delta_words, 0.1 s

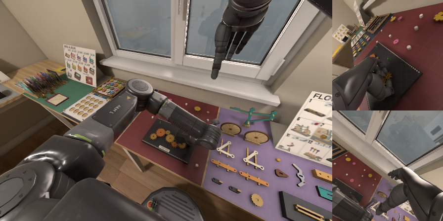R 137 143 299, 0 100 0, 40 0 92, 96, tips 15 -12 123, 21 106 124, 4 106 125, -13 107 122, -28 104 102. L 79 560 281, 0 100 0, 73 0 -69, 11, tips 17 -29 107, 18 -66 108, 6 -45 65, -10 -41 58, -22 -41 52. Camera 575, -2 74 67, 100 3 0

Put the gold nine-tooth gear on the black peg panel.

R tipaway 0 L right 0 tipaway 0 close 11t500496499i501503499m500500500r500499499l501501501
